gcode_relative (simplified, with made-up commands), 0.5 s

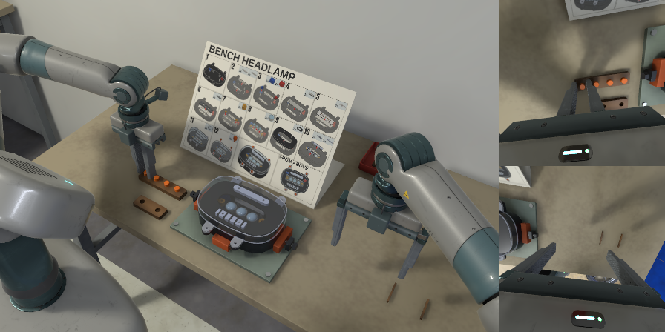R 528 -278 117, 0 0 -100, 11 -99 0, 128. L 460 308 29, 0 -1 -100, 11 -99 1, 23. Camera -15 -396 840, 57 44 -70, 63 -78 2

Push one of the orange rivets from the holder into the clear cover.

T1 G91 G1 X0.0 Y0.0 Z0.0 A0.0 B0.0 C0.0 S127.5
T2 G91 G1 X0.1 Y-0.2 Z3.2 A0.0 B0.0 C0.0 S0.2
